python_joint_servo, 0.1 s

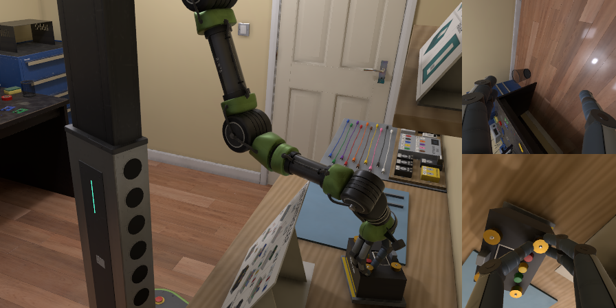R joints 92 18 71 38 -76 106, 125 -738 949, -1 1 -100, -92 40 1, 14, tips 0 -16 144, 12 15 146, -12 16 146. L joints 81 -1 88 0 -83 -46, 216 646 918, 54 41 -74, -62 -40 -67, 126, tips 0 75 145, 12 -74 147, -12 -74 147. Torso joints 822. Base. Camera -751 -1027 1620, 69 59 -41, 66 -75 3
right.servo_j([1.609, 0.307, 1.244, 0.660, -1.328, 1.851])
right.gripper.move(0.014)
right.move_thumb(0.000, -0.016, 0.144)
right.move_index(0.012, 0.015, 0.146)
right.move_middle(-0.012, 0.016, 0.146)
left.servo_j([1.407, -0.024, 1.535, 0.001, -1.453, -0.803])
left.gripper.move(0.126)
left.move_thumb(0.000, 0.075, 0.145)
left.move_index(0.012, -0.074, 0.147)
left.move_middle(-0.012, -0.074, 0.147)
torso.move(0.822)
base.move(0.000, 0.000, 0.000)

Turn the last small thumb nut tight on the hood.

right.servo_j([1.591, 0.251, 1.333, 0.580, -1.177, 2.119])
right.gripper.move(0.000)
right.move_thumb(0.000, -0.015, 0.144)
right.move_middle(-0.012, 0.015, 0.145)
left.servo_j([1.408, -0.023, 1.534, 0.001, -1.453, -0.803])
